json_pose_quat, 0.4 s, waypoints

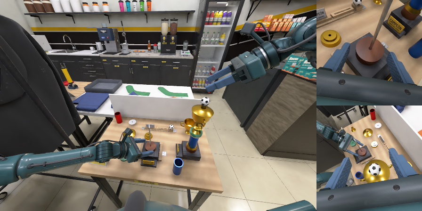R 416 -246 417, 42 64 -64, 84 -54 0, 74. L 447 -12 73, 34 -77 -53, -92 -40 0, 72. Base. Camera 116 -15 559, 81 -14 -57, -17 -99 0
{"right": {"position": [0.416, -0.246, 0.417], "rotation": [0.202, -0.796, -0.432, -0.372], "gripper": 0.074}, "left": {"position": [0.447, -0.012, 0.073], "rotation": [0.262, 0.733, -0.479, 0.406], "gripper": 0.072}, "base": [0.000, 0.000, 0.000]}

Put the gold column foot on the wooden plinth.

{"right": {"position": [0.417, -0.246, 0.417], "rotation": [0.202, -0.797, -0.432, -0.372]}, "left": {"position": [0.500, 0.020, 0.089], "rotation": [0.244, 0.756, -0.464, 0.393], "gripper": 0.054}}
